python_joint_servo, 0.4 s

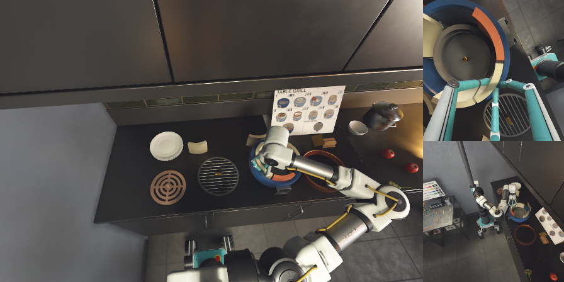R joints 113 71 -96 135 101 -97 -57, 436 -301 1028, 3 -6 -100, -52 85 -7, 9, tips 0 -14 198, 3 8 196, -4 8 196. Torso joints 339. Base. Head -6 56. Camera 85 -17 1853, 55 -5 -83, -10 -100 0
arm.servo_j([1.969, 1.234, -1.671, 2.351, 1.758, -1.696, -1.002])
arm.gripper.move(0.009)
arm.move_thumb(0.000, -0.014, 0.198)
arm.move_index(0.003, 0.008, 0.196)
arm.move_middle(-0.004, 0.008, 0.196)
torso.move(0.339)
base.move(0.000, 0.000, 0.000)
head.move(-0.100, 0.980)

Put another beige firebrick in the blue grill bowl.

arm.servo_j([1.976, 1.232, -1.664, 2.346, 1.770, -1.705, -1.003])
arm.move_thumb(0.000, -0.016, 0.198)
arm.move_index(0.004, 0.009, 0.196)
arm.move_middle(-0.006, 0.009, 0.196)
head.move(-0.098, 0.978)
